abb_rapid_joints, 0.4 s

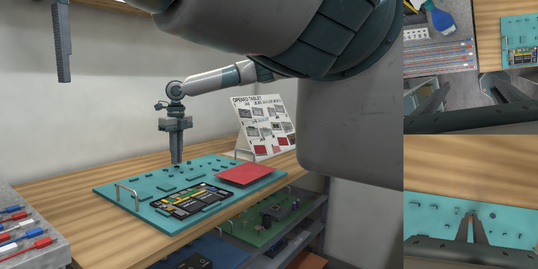R joints 87 30 -102 80 89 -76 -128, 697 -195 45, 0 0 -100, -3 -100 0, 12. L joints 123 67 -95 122 -66 104 -122, 439 366 349, 0 0 -100, 0 -100 0, 128. Torso joints 697. Base. Camera -35 497 345, 65 -74 -20, -75 -66 0
T_ROB_R: MoveAbsJ [87.1,29.9,-102.0,79.6,89.5,-76.1,-128.3], vmax, fine, tool0;
T_ROB_R: g_MoveTo 11.8;
T_ROB_L: MoveAbsJ [122.8,67.4,-95.3,122.5,-65.7,104.0,-122.4], vmax, fine, tool0;
T_ROB_L: g_MoveTo 128.0;
Set_torso [697.4];
Set_base [0.0,0.0,0.0];

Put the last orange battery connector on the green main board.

T_ROB_R: MoveAbsJ [89.5,31.0,-103.8,101.2,86.6,-76.0,-107.7], vmax, fine, tool0;
T_ROB_R: g_MoveTo 10.0;
T_ROB_L: MoveAbsJ [123.1,67.1,-95.1,122.1,-65.2,104.4,-122.4], vmax, fine, tool0;
Set_torso [692.6];
Set_base [0.2,0.1,0.0];
